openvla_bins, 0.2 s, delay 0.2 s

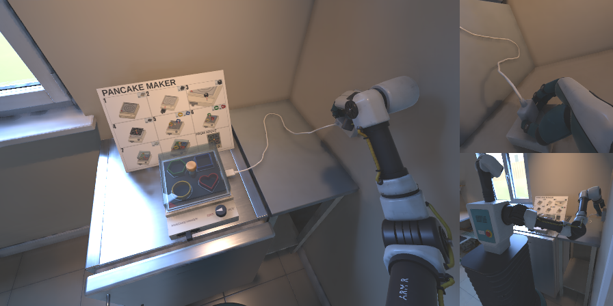R 381 -110 696, 39 41 82, -48 -67 56, 29, tips 23 26 124, 24 71 126, 8 68 125, -10 43 56, -22 41 51. Base. Camera 1503, 0 -64 -77

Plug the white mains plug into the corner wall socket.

130 127 128 128 128 128 62 128 100 138 130 144 132 129 144 134 128 128 128 128 128 128 128 128 128
